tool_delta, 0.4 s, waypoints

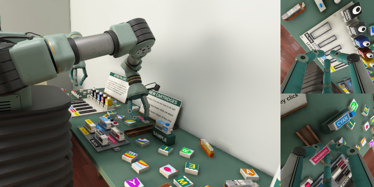R 30 321 801, 27 87 -42, -50 -25 -83, 21, tips 0 -20 146, 14 8 145, -16 10 146. L -346 261 1131, 0 100 0, 83 0 55, 17, tips 0 16 147, 14 -8 147, -14 -9 146. Base. Camera 390, 1 26 97, 100 -5 0

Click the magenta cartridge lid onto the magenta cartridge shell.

R456588504500499502484t500502499i499499499m503496498 L500500500500500500501t500500500i500500500m500500500 B500500500
